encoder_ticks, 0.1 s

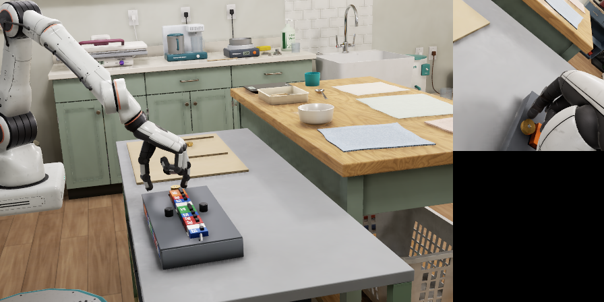R joints 49 14 111 30 47 -91, 495 -338 81, -6 0 -100, 100 2 -6, 49, tips 21 18 176, 21 115 178, 9 62 105, -14 57 94, -30 56 85. Torso joints 405. Base. Camera 339 -1883 605, 20 94 -27, 97 -23 -5
2604,2202,3312,2384,2579,1011,49,21,18,176,21,115,178,9,62,105,-14,57,94,-30,56,85,405,0,0,2048

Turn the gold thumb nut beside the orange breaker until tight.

2599,2194,3323,2388,2573,1013,49,21,19,176,21,115,178,9,62,105,-14,57,93,-31,56,84,405,0,0,2048
